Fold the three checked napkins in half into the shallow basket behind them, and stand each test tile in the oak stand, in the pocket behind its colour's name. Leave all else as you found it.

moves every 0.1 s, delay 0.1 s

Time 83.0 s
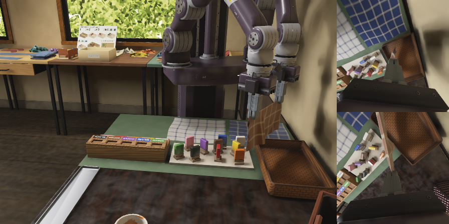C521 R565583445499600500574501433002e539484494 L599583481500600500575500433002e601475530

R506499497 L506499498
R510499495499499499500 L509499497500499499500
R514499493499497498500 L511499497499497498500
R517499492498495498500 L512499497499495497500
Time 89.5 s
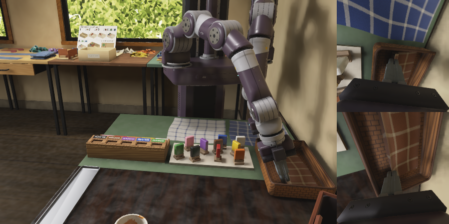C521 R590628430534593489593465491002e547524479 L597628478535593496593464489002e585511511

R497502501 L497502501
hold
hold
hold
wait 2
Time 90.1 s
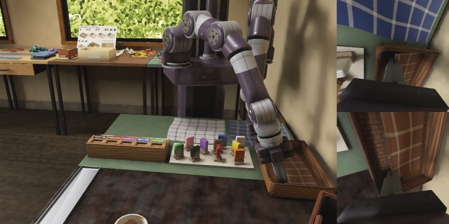C521 R589629430534593489593465491002e546525479 L595629478535594496593465488002e584512511

hold
L501499501
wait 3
R500499500500500500516 L501499501500500500516
R501499500
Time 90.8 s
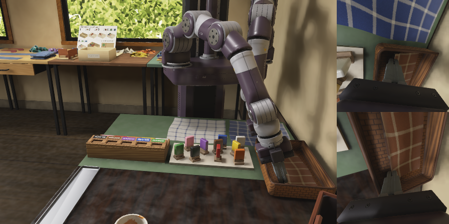C521 R589629430534593489593465491002e546525479 L596629478535594496593465488002e584512511

R501499501 L501499501
hold
R500497501 L500498501
R499495501 L499495501
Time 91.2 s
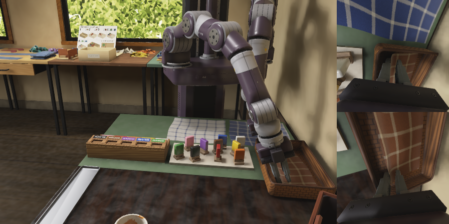C521 R589629430534593489593465491018e546525479 L596629479535594496593465488018e585512511

R498492502500500501500 L498492501500500501500
R497488502500500502500 L497489501500500502500
R496485503501500503500 L496486503500500503500
R495483503502500505500 L495482503500500505500
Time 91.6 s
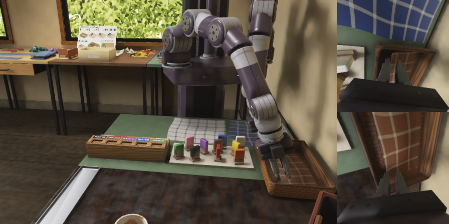C521 R589626430533594489594466491018e546522480 L595626479534594496593466488018e585509512

R494481504502500506500 L494481504501500506500
R493479504502500507532 L492480505502500506532
R491478506502501507500 L491479506502500507500
R489479507502501507500 L490479508501500507500
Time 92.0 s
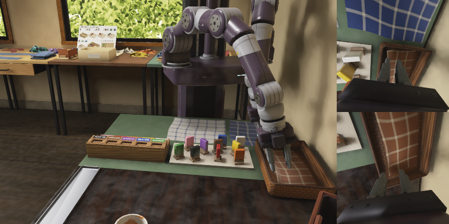C521 R586617431524597492596475490049e547515481 L592617480525597497596475488033e587501514

R489479508503500507500 L489479508501500507500
R488479509503500507500 L488480509502500507500
R488480509502500507500 L488481510502500507500
R487481510502500507500 L487481511502499507500
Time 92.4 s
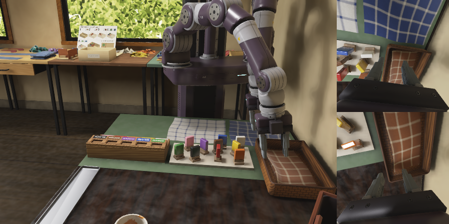C521 R581608435514599495598485488050e546507483 L587608483514599498598485487050e588492519

R487481512503500507500 L486482512501499507500
R487483512503500507500 L486483512501500507500
R489486511502500506500 L488486511502500506500
R490488509502500505500 L489489509502500505500
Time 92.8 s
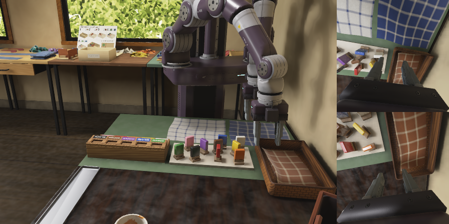C521 R575601439505600498599495488050e546500486 L582600488505600499599495488050e590484524

R492492506501500504500 L492492507501500503500
R495494505501500502500 L495495505500500502500
L497497503
hold
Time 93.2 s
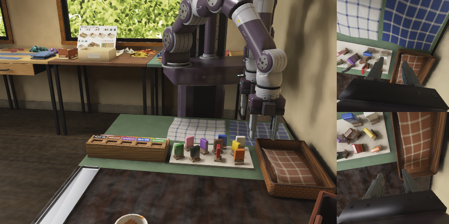C521 R573597441501600500599499488050e545496488 L579598490501600499599499488050e590482527

hold
hold
hold
B495498500
B485495500
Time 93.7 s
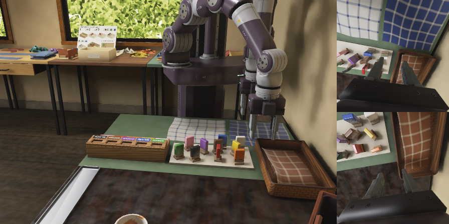C521 R573598441501600500599499488050e545496488 L578598490500600500599500488050e590481527

L499499502500500500500 B474491500
L498498504 B464488500
B456485500
B448482500
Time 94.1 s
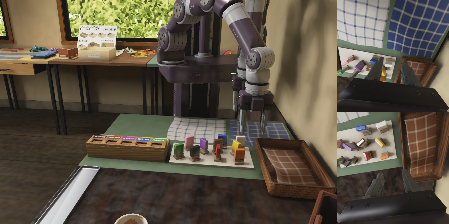C521 R566597453501600500599499488050e539496498 L572598502500600500599500488050e584481537

B443480500
B439479500
B437478500
R499499501 B437478501
